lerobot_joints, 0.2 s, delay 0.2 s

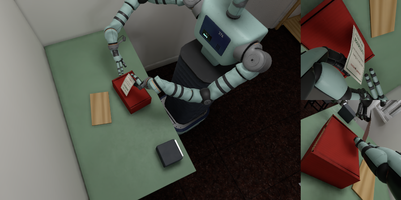R joints 51 64 -68 76 -64 54 88, 495 -284 127, 4 13 -99, 31 94 14, 25, tips 47 87 62, 22 120 81, 3 129 86. L joints 37 -1 -24 84 70 -88 167, 495 -117 216, 23 -97 -9, -3 -10 99, 38, tips 12 -14 104, 18 -65 106, 3 -64 106. Torso joints 369. Base. Camera 797 409 1225, -28 -32 -91, -83 55 7
{"right_j1.pos": 50.5, "right_j2.pos": 64.0, "right_j3.pos": -68.0, "right_j4.pos": 75.6, "right_j5.pos": -63.7, "right_j6.pos": 54.0, "right_j7.pos": 87.7, "right_grip.pos": 31, "right_thumb_x.pos": 46.9, "right_thumb_y.pos": 87.3, "right_thumb_z.pos": 62.3, "right_index_x.pos": 22.3, "right_index_y.pos": 120.4, "right_index_z.pos": 81.4, "right_middle_x.pos": 3.5, "right_middle_y.pos": 129.0, "right_middle_z.pos": 85.7, "left_j1.pos": 37.3, "left_j2.pos": -0.6, "left_j3.pos": -23.6, "left_j4.pos": 83.8, "left_j5.pos": 70.1, "left_j6.pos": -87.8, "left_j7.pos": 167.2, "left_grip.pos": 47, "left_thumb_x.pos": 12.4, "left_thumb_y.pos": -13.8, "left_thumb_z.pos": 104.4, "left_index_x.pos": 18.0, "left_index_y.pos": -64.7, "left_index_z.pos": 105.8, "left_middle_x.pos": 3.1, "left_middle_y.pos": -64.3, "left_middle_z.pos": 105.5, "t1.pos": 369.4, "forward.pos": 0.0, "left.pos": 0.0, "turn_left.pos": 0.0}

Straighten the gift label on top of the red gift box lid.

{"right_j1.pos": 50.5, "right_j2.pos": 64.0, "right_j3.pos": -68.0, "right_j4.pos": 75.5, "right_j5.pos": -63.7, "right_j6.pos": 54.1, "right_j7.pos": 87.7, "right_grip.pos": 30, "right_thumb_x.pos": 46.9, "right_thumb_y.pos": 87.5, "right_thumb_z.pos": 62.4, "right_index_x.pos": 22.3, "right_index_y.pos": 120.1, "right_index_z.pos": 81.7, "right_middle_x.pos": 4.1, "right_middle_y.pos": 128.1, "right_middle_z.pos": 86.0, "left_j1.pos": 36.7, "left_j2.pos": -0.6, "left_j3.pos": -23.5, "left_j4.pos": 82.2, "left_j5.pos": 69.9, "left_j6.pos": -86.1, "left_j7.pos": 164.6, "left_grip.pos": 47, "left_thumb_x.pos": 12.6, "left_thumb_y.pos": -13.9, "left_thumb_z.pos": 104.4, "left_index_x.pos": 17.0, "left_index_y.pos": -64.7, "left_index_z.pos": 104.8, "left_middle_x.pos": 3.1, "left_middle_y.pos": -64.3, "left_middle_z.pos": 105.5, "t1.pos": 369.4, "forward.pos": 0.1, "left.pos": 0.0, "turn_left.pos": 0.0}
